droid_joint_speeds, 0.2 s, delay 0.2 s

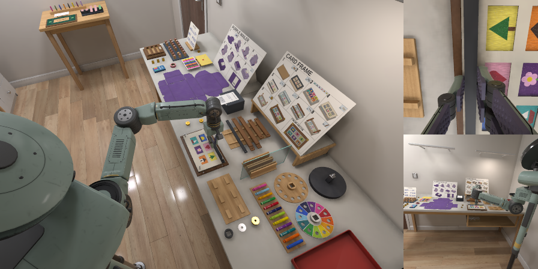R joints -31 101 91 92 -100 -89 -107, 757 -141 37, 0 0 -100, -73 68 0, 15. Torso joints 618. Base. Camera 140 -405 920, 56 30 -77, 43 -90 -4

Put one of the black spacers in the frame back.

[0.00, 0.00, 0.00, 0.00, 0.00, 0.00, 0.00, 0.79, 0.000, 0.000, 0.000, 0.00]
